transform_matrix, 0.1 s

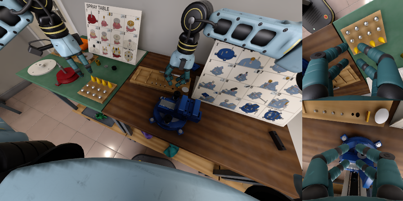R 454 -26 137, -9 8 -99, -4 -100 -7, 11, tips 18 -14 129, 19 13 129, -19 14 129, -19 -14 129. L 399 350 181, 0 0 -100, 62 79 0, 16, tips 19 17 131, 19 -16 131, -19 -16 131, -19 16 131. Base. Camera 123 15 455, 55 11 -83, 19 -98 0
right matrix: 0.995 -0.045 -0.092 0.454 -0.038 -0.996 0.077 -0.026 -0.095 -0.073 -0.993 0.137; gripper: 0.011; thumb: 0.018 -0.014 0.129; index: 0.019 0.013 0.129; middle: -0.019 0.014 0.129; ring: -0.019 -0.014 0.129
left matrix: -0.787 0.617 0.001 0.399 0.617 0.787 -0.002 0.350 -0.002 -0.001 -1.000 0.181; gripper: 0.016; thumb: 0.019 0.017 0.131; index: 0.019 -0.016 0.131; middle: -0.019 -0.016 0.131; ring: -0.019 0.016 0.131
base: 0.000 0.000 0.000

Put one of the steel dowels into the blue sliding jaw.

right matrix: 0.930 -0.354 -0.105 0.479 -0.344 -0.934 0.099 -0.004 -0.133 -0.056 -0.990 0.127; gripper: 0.017; thumb: 0.018 -0.017 0.131; index: 0.019 0.017 0.131; middle: -0.019 0.017 0.131; ring: -0.019 -0.017 0.131
left matrix: -0.787 0.617 0.000 0.400 0.617 0.787 -0.001 0.350 -0.001 0.000 -1.000 0.181; thumb: 0.019 0.016 0.131
